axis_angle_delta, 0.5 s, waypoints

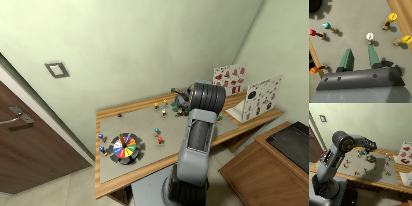R 480 -193 146, 18 62 -77, 96 -28 0, 40. Base. Camera 18 136 674, 70 -27 -66, -37 -93 0

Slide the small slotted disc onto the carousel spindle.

position: 4.7 -15.0 -3.2; rotation: -0.01 -0.01 -1.00 21.7
base: 0.0 0.0 0.0
